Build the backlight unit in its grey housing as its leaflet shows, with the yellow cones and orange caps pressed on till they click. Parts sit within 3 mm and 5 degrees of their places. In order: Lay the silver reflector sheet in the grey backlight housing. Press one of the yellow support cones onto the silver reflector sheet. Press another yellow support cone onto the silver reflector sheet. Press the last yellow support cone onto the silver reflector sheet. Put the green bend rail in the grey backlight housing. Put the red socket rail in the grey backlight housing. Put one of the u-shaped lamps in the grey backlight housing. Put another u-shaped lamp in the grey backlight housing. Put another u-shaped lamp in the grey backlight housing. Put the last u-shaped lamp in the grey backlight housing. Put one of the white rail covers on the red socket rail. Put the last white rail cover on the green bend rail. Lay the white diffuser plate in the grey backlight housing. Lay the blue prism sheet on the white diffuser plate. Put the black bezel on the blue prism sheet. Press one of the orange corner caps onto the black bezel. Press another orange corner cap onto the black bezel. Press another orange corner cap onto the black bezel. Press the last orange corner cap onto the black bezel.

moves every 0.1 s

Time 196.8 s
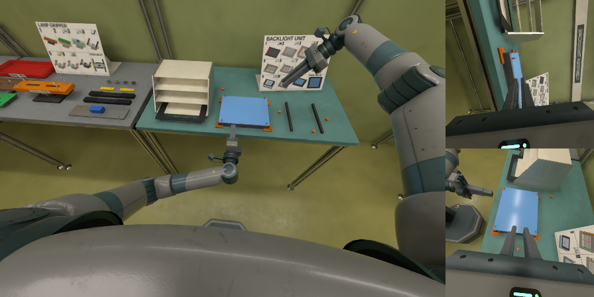C558 R573614414442581505509500600020e614560325 L511651377509509599501400509008e425647291 E506557

L431505504e437487493
L432505504500500500500e438484492
L431505505499500500503e439481491
L431506505e440478489
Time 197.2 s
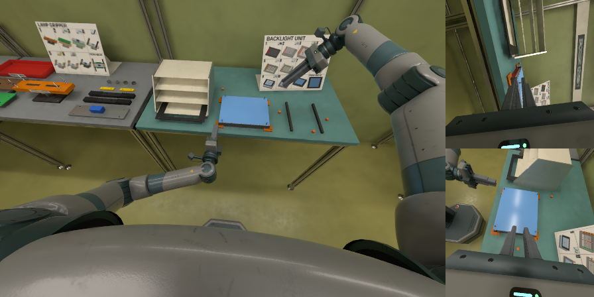C558 R573614414442581505509500600020e614560325 L489653379509510599501400510011e404643288 E506557

L431506505e442476488
L431506504e444473487
L432506505e446471486
L431506505e449469486
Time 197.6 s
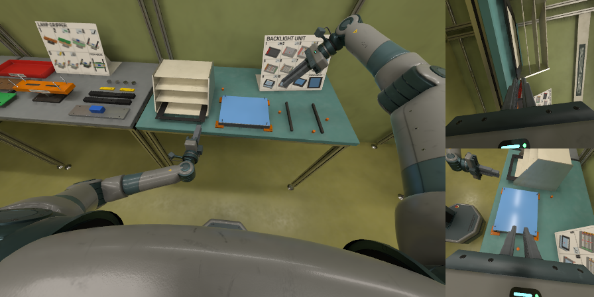C558 R573614414442581506509500600020e614560325 L467655381509510599501401510011e385634284 E506557

L431506505499499500503e452468485
L431506505e455467485
L435505507499500500500e460467487
L450505516e474475495
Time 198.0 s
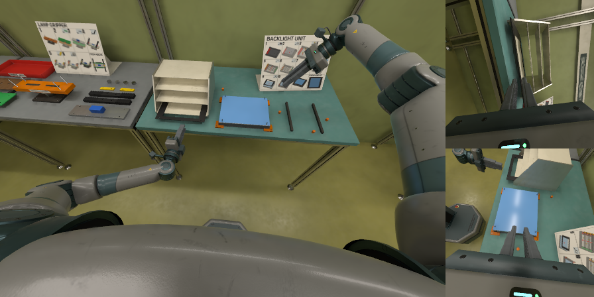C558 R573614414442581506509500600020e614560325 L447657382509511599501401511014e369623278 E506557

L468504523e488485504
L485503521
hold
hold
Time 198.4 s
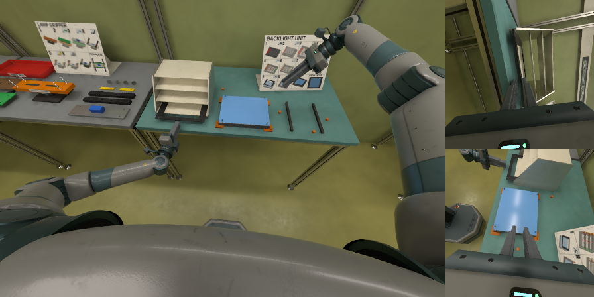C558 R573614414442581505509500600020e614560325 L439658389509511599501401511014e366619279 E506557

hold
hold
hold
hold
L502500499
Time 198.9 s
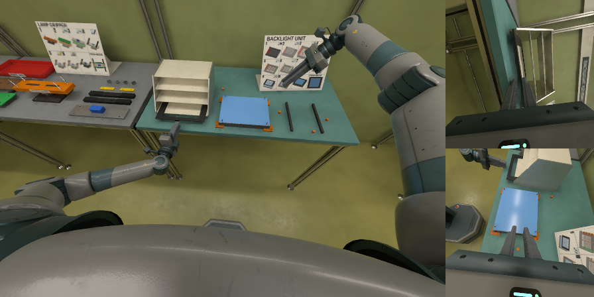C558 R573614414442581506509500600020e614560325 L439658389509511599501401511014e366619279 E506557

hold
hold
hold
hold
L501498510
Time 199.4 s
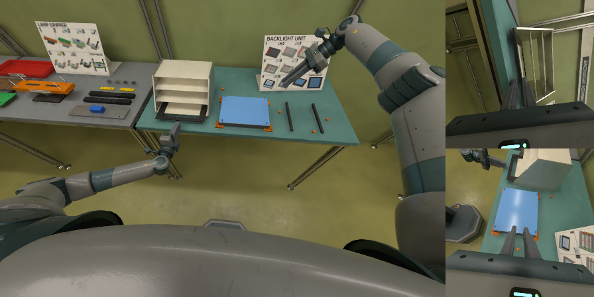C558 R573614414442581506509500600020e614560325 L439659389509511599501401511014e366620279 E506557

L502498520501499500500
L502498529502499500500
L503499530503499499496
L501498522507500499500
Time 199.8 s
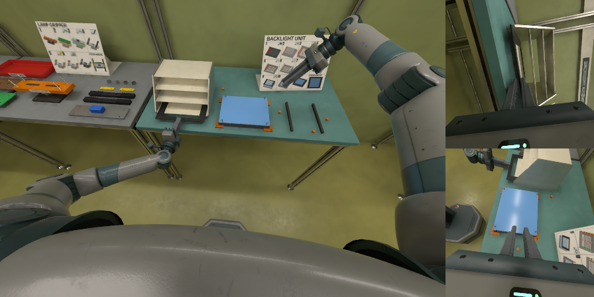C558 R573614414442581505509500600020e614560325 L440658398508509599501400509010e370621283 E506557

L501498511510500499500
hold
L500498499505500500500
hold
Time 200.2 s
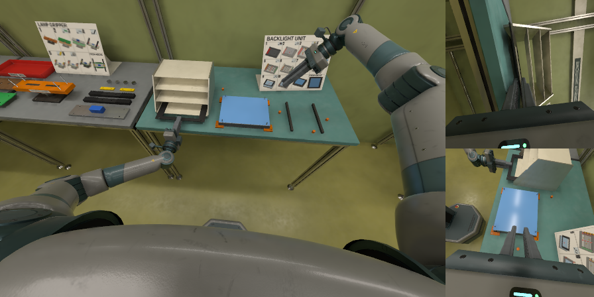C558 R573614414442581506509500600020e614560325 L440658400509501600500400501010e373625283 E506557

hold
hold
L501499499500500500490
hold
hold
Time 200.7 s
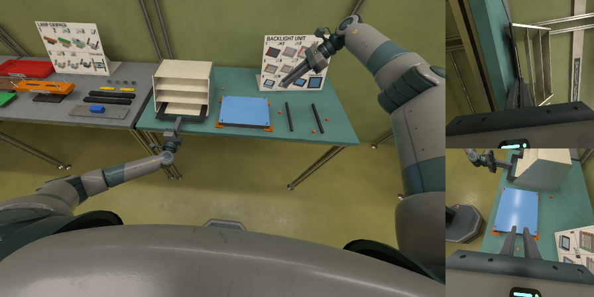C558 R573614414442581505509500600020e614560325 L440658400508500600500400500003e373625283 E506557

L500499499
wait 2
L498494486501500500500
L497491471e487493489
L495490451
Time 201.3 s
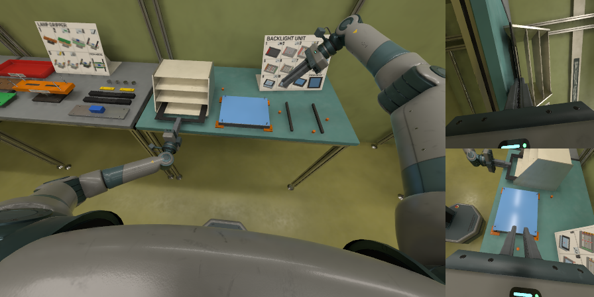C558 R573614414442581505509500600020e614560324 L440657396508500600500400500003e371624281 E506557

L494493438
L493496429501501500500
L493496427e478491464
L493490428e478487467
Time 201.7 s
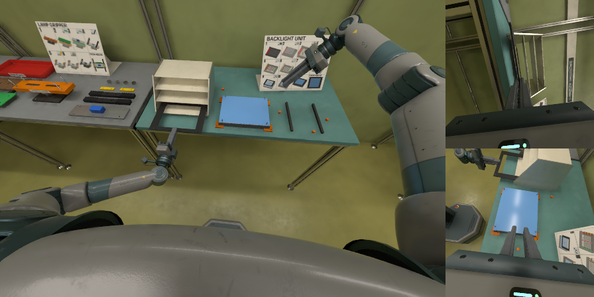C558 R574614414442581506509500600020e614560325 L438656379509501600500400501003e364621270 E506557

L495482430e478485470
L498471434e480484473
L506465439e485488477
L525467451e502506485
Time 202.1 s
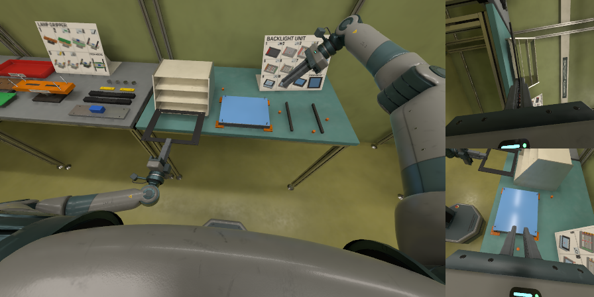C558 R574614414442581505509500600020e614560325 L437649354509501600500400501003e357615261 E506557

L545476464e522529493
L562486478e541549500
L571493486e553557505
L574496491e561557507
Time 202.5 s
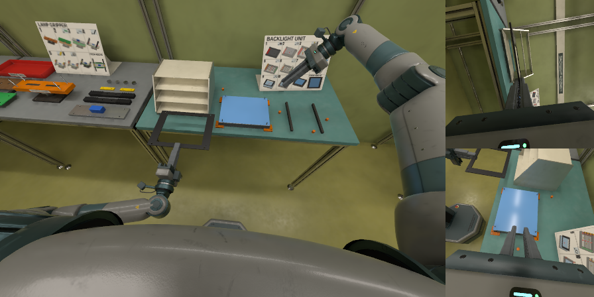C558 R573614415442581505509500600020e614560325 L453643345508500600500400500003e366627260 E506557

L575497491e566553507
L575498491e569548507
L574498491e571543506
L575498491e573539506
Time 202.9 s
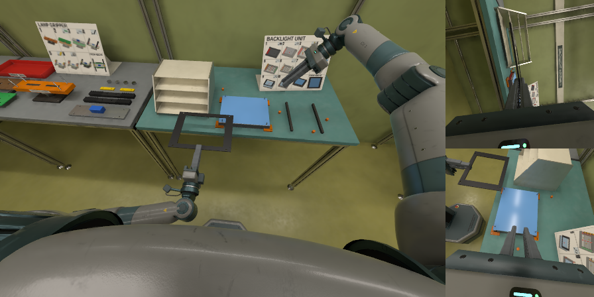C558 R573614414442581506509500600020e614560325 L475643343508500600500400500003e388644261 E506557

L574498492e574534505
L574498492e575529504
L574498493e575523504
L572498499e574517508
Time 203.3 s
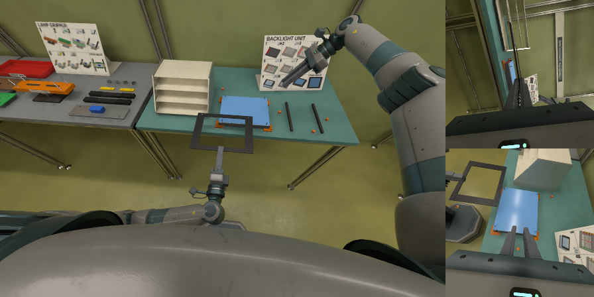C558 R573614414442581506509500600020e614560325 L502643340508500600500400500003e413655262 E506557

L569498509e571511513
L559497527499501500500e561504524
L547498545498501500500e549497533
L530497560e533491541
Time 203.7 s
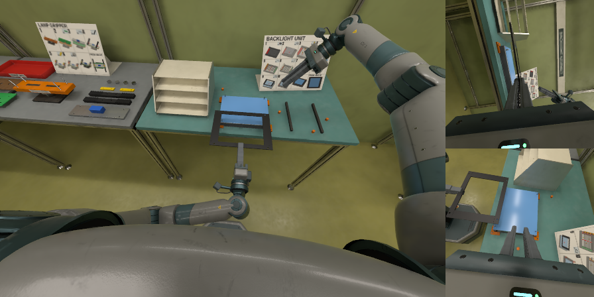C558 R573614414442581506509500600020e613560325 L522642347509501600501400501003e434657268 E506557

L517498568498500500500e521487544
L509498572498500500500e514485546
L506498573498500500500e512483546
L505497574498500500500e512481545
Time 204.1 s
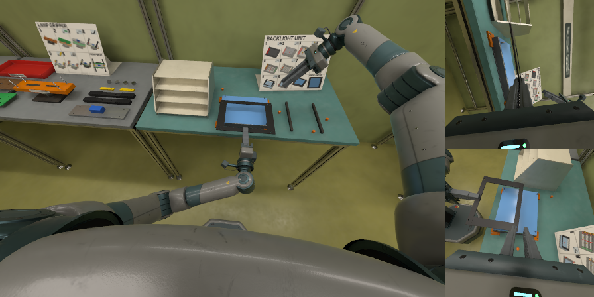C558 R573614414442581506509500600020e614560325 L528642370509503600501400503003e441653282 E506557

L505499571498500500500e512480542
L503508556
L501517538
L499517519
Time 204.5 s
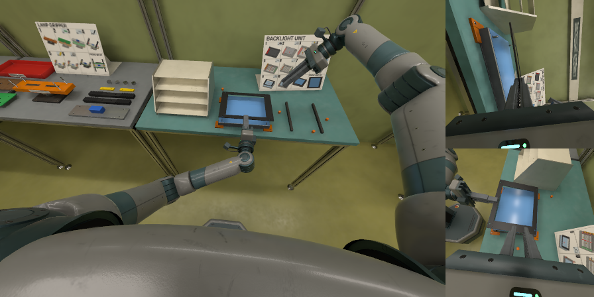C558 R573614414442581506509500600020e614560324 L530644389508505600501400505003e444648293 E506557

L497510508
hold
hold
hold
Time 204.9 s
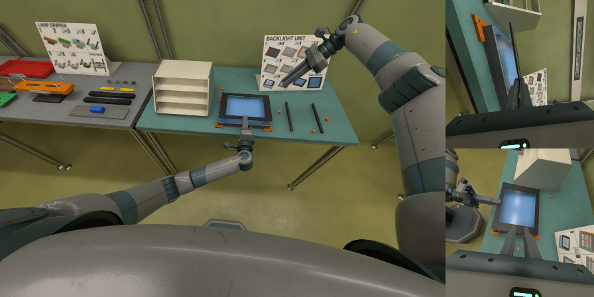C558 R573614414442581506509500600020e614560325 L530647392509506599501400506003e445648293 E506557

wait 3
L498498499
hold
L498498499
hold
hold
L498499499
L498501499501500499500
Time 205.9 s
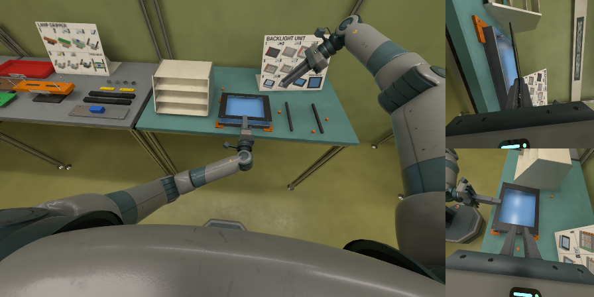C558 R573614414442581505509500600020e614560325 L529647392509506599501400506003e444648293 E506557

L498503499
L499505499
L499505499
L499505499
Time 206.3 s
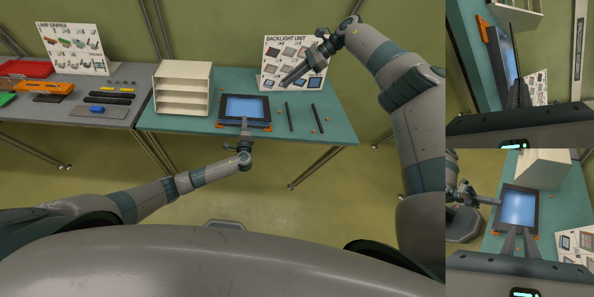C558 R573614414442581506509500600020e614560325 L529649392508505600500400505003e444648293 E506557

L499505499
L499505499
L499504499
hold
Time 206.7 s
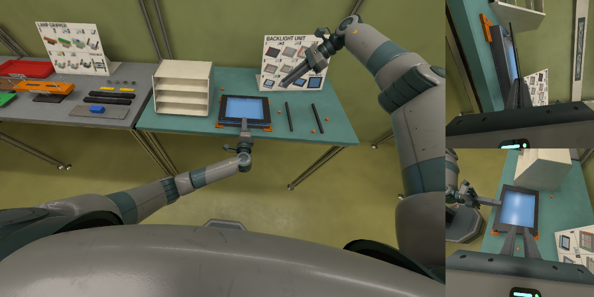C558 R573614414442581506509500600020e614560325 L529651392509505600500400505003e444648292 E506557

hold
hold
hold
R496503487499502496503 L499498499500500500514
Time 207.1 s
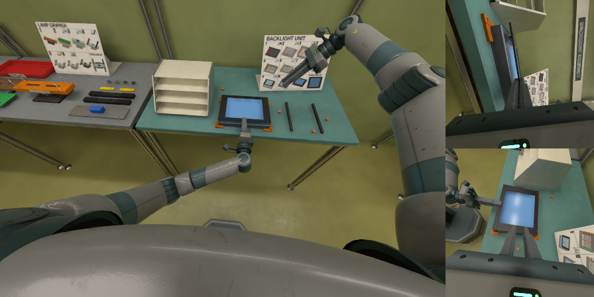C558 R573614414442581506509500600020e614560325 L529651392509505599500400505003e444648292 E506557

R493508475498503493500e526498484 L499498499499500500506
R491513463497505490503 L499501497
R489517454496507488500 L499499491
R487520446496509486503 L498497483
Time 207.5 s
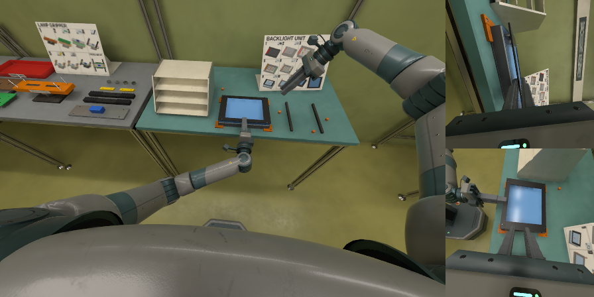C558 R571618405450586506514501599026e625559318 L529651391509506599500400506008e444649292 E506557

R484522439495510484500 L496494470
R483524434495510482503 L493491460500500500504e488509483
R483525432494510482500 L478488463494500500500e476507485
R483525431494510481503 L459489476487500501505e464502493
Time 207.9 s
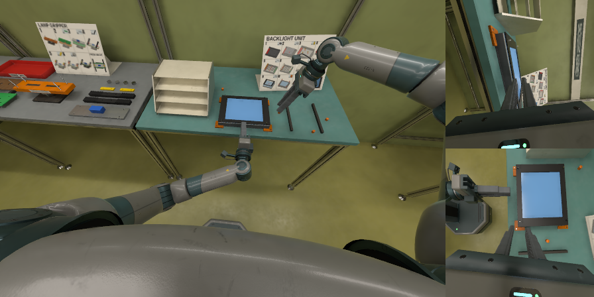C558 R566627383471595506527502596035e634556310 L525649380509509599501400509018e440651287 E506557

R483525431494511481500 L442489492480500502500e454495503
R483525431494511481500 L434490501477500502504e450489511
R484524434494511482500 L431489504475500502500e450484517
R486522439494509484500 L430489502475500502505e451481520
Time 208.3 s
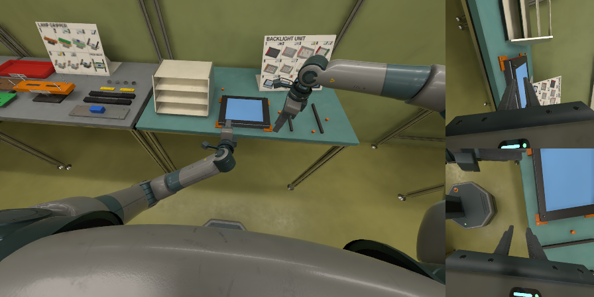C558 R561636361492600503540501592035e635553310 L505646379509535593502406534027e425649288 E506557

R490515455495507488500 L430487498475500503500e453478521
R495507474497504493505 L429485495475500503504e453475522
R498501490 L430483491475500503500e455471522
L430481488475500502504
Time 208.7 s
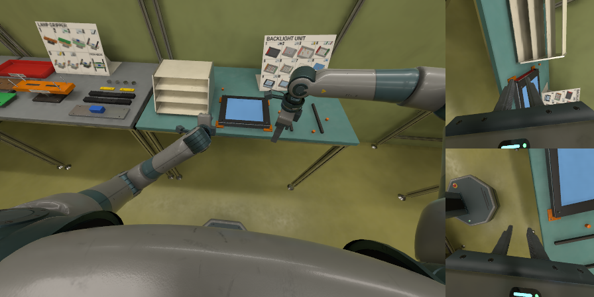C558 R560639352500600500544500590040e632553312 L483641378508559580505419559035e409641295 E506557

R500499499500500500497 L431478484475500503500
L431476482475500503504
L432473480476500503500e458461520
L434472478476499502500e448448521
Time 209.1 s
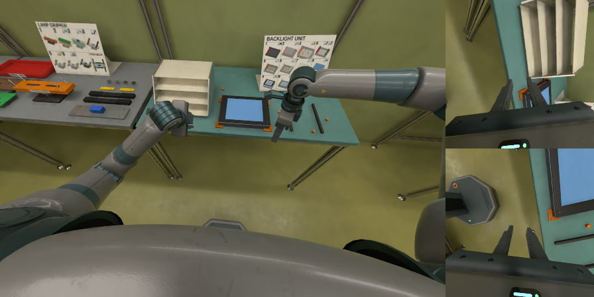C558 R560639352500600500544500590037e632553312 L461634372506579562507438578038e395631300 E506557

L435469476477499502500e438433520
L435467475477499503500e432419517
L436464474477500503500e431414508
L437463473477500502504e436412499
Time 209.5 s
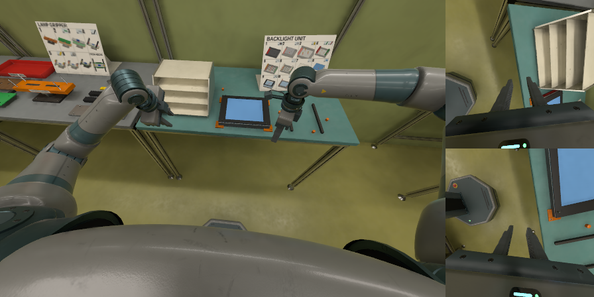C558 R560639352500600500544500590037e632553312 L443626365504590543509457590038e374608305 E506557

L439460472478499501500e443413491
L440459472478499501497e450416485
L442457472479499501500e458421481
L444456472480499501500e465427478
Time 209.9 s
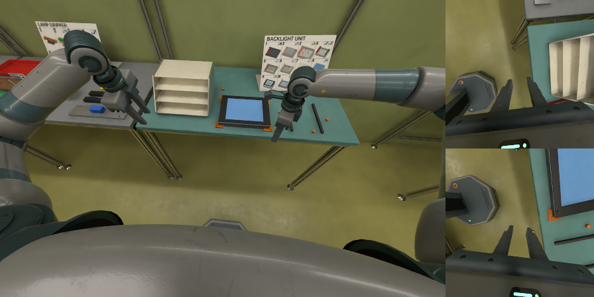C558 R560639352500600500544500590037e633553312 L421612355502598518509482598040e356580301 E506557

L449458473482499501500e474439479
L455462476484500501500e481452481
L469473483488500501500e490469490
L483484490
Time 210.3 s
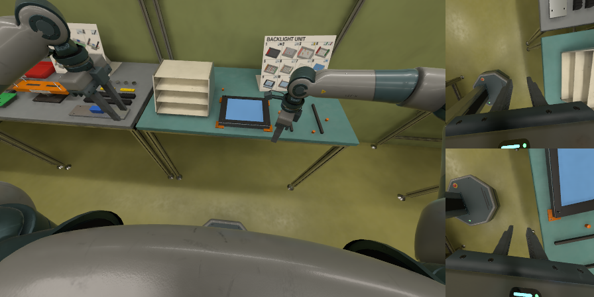C558 R560639352500600500544500590037e633553312 L408601349501600502509498600040e349563294 E506557

hold
hold
hold
hold
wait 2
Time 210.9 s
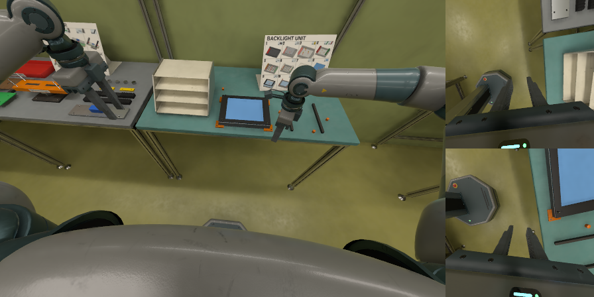C558 R560638352500600500544500590037e633553312 L407599348500600499509501600040e348560293 E506557

R501500499 L503500499
R501501499
hold
hold
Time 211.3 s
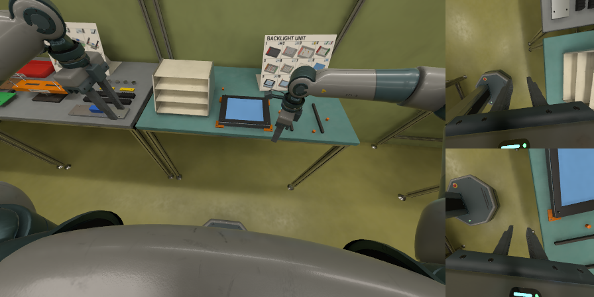C558 R560639352500600500544500590037e633553312 L407599348500600499509501600040e348560293 E506557

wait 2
B503499500
B509497500
B518494500
B528491500
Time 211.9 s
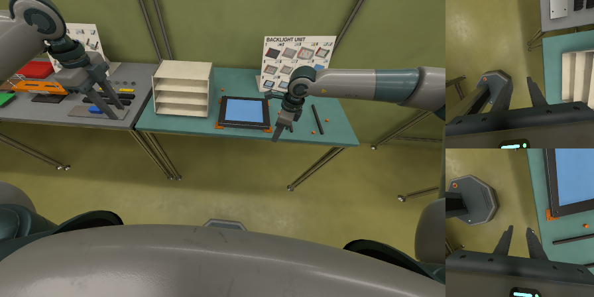C558 R560638353501600500544500590037e634553315 L407599348501600500509500600040e349561296 E506557

L503500502 B537488500
B545486500
B550485500
B554483501
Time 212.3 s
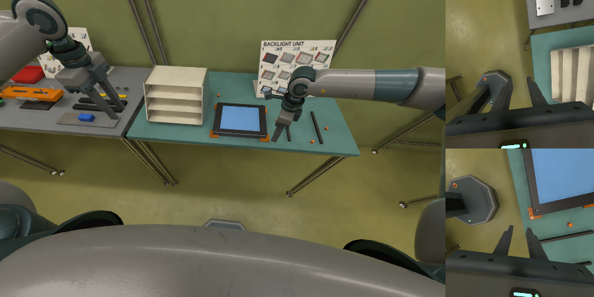C558 R560639352500600500544500590037e633553313 L408600348500600499509501600040e349561294 E506557

B556482501
B557482500
B556483500
B553483500
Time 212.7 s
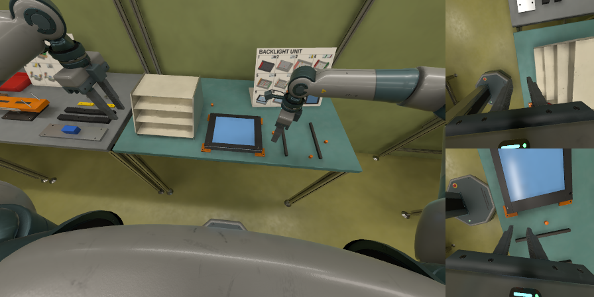C558 R560639352500600500544500590037e633553312 L407600348500600499509501600040e348561293 E506557

B548484500
R500498498 B542486500
R500498497500500500500 B535489500
B526492500
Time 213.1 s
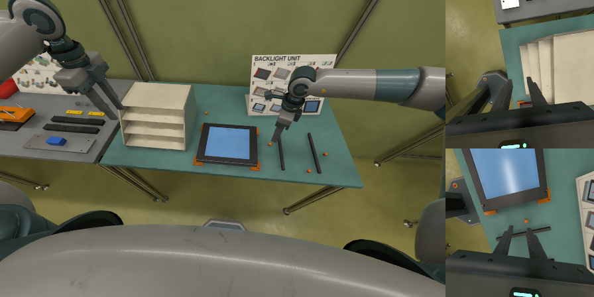C558 R560639352500600500544500590037e632553311 L407599347500600499509501600040e348560292 E506557

B516495500
B507498500
hold
hold
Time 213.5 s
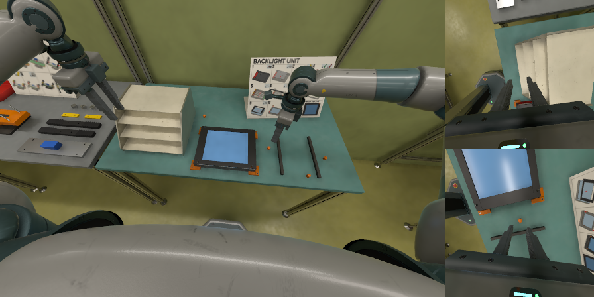C558 R560638351500600499544500590037e633553312 L407599347500600499509501600040e348560293 E506557

hold
hold
hold
hold
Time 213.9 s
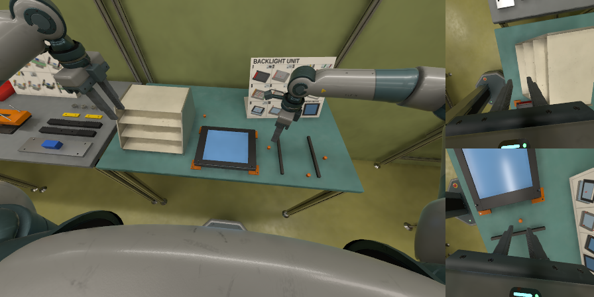C558 R560639352500600499544500590037e632553312 L407600348501600499509501600040e348561293 E506557

hold
hold
R499514499
R498528499
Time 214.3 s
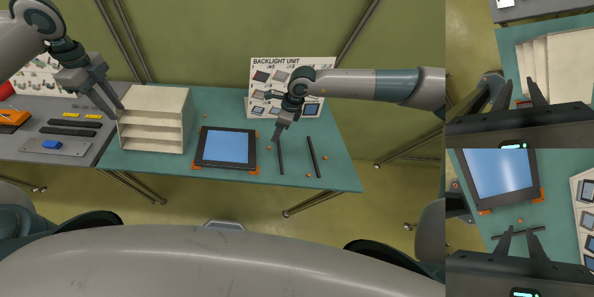C558 R560639352500600500544500590037e633553313 L407599348500600499509501600040e348561294 E506557

R498541499
R499540499501500501500
R500529499 L501499499
hold
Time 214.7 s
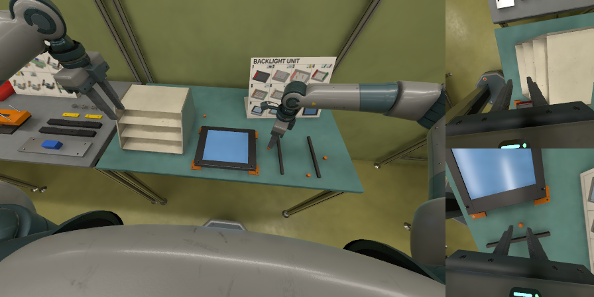C558 R559652352500600500544500590037e631561313 L407600348500600499509501600040e348561293 E506557

hold
hold
hold
R500510501
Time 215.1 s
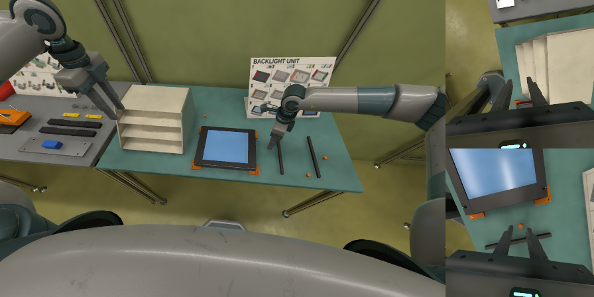C558 R559653352500600500544500590037e631562313 L407600348500600499509501600040e348561294 E506557

R500520503500499499500
R500527503
R500526502
R501517500
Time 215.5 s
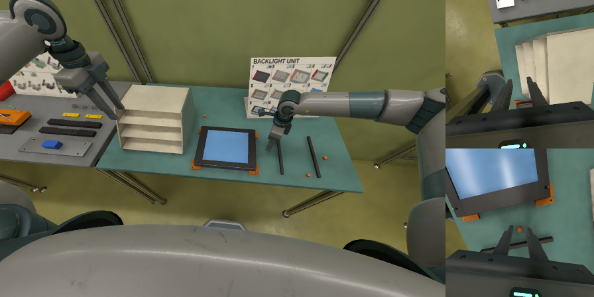C558 R559659353501600500543500590037e629566314 L407600348500600499509501600040e348561294 E506557

R500509499
hold
hold
hold
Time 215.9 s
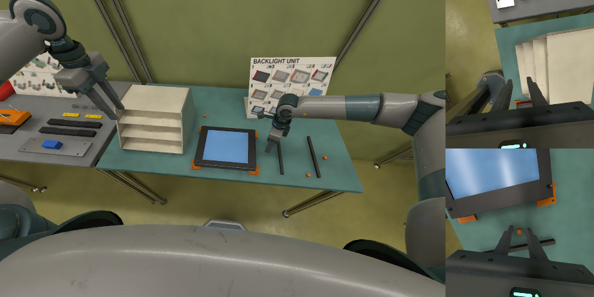C558 R559663353501600500543500590037e629568314 L407600348500600499509501600040e348561294 E506557

R501499499500500501472
hold
hold
hold
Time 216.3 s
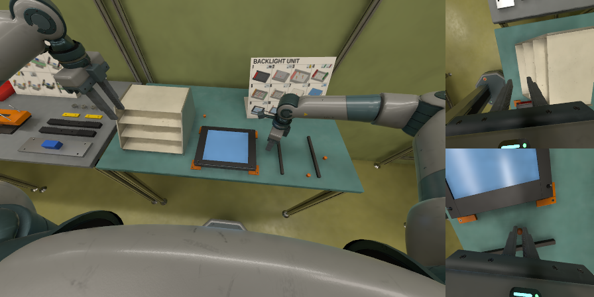C558 R559663353500600500543500590014e629568314 L407600348500600499509501600040e348561294 E506557

hold
R500499499500500500495
Re497497503
hold
hold
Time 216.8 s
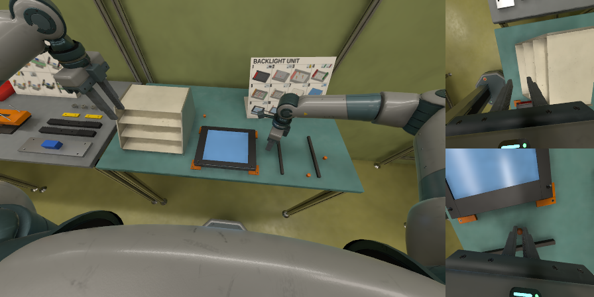C558 R559662353500600500543500590014e629567314 L407599348500600499509501600040e348561294 E506557

hold
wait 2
R501486499
R500472501
R494456507
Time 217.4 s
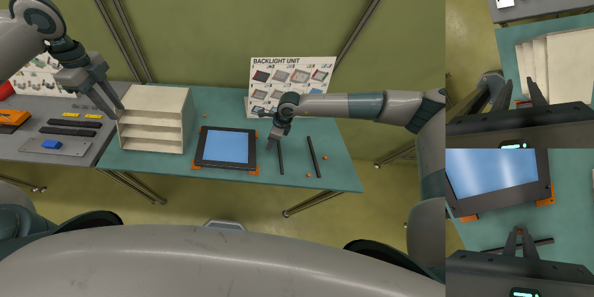C558 R559659353500600500543500590014e629565314 L407599348500600499509501600040e348560293 E506557

R487451514
R475457525
R466468535
R459480542
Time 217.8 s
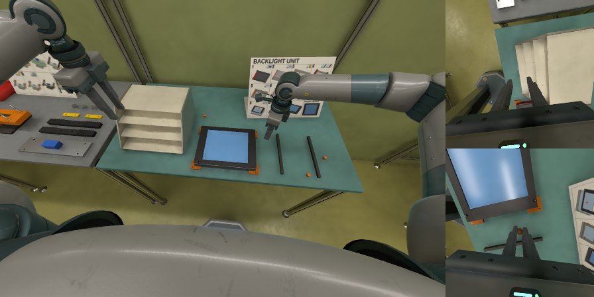C558 R552645360500600500543500590014e624558319 L407599348500600499509501600040e348561294 E506557

R459489543501501500500
R467503534e460503523
R480514521
R492516509
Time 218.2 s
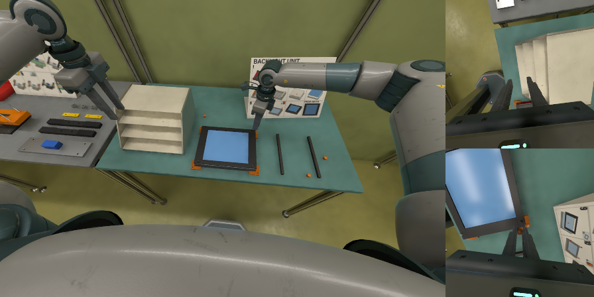C558 R541645372500600499544500590014e611559327 L408600348501600499509501600040e349561293 E506557

R498511503501500500500
hold
hold
hold
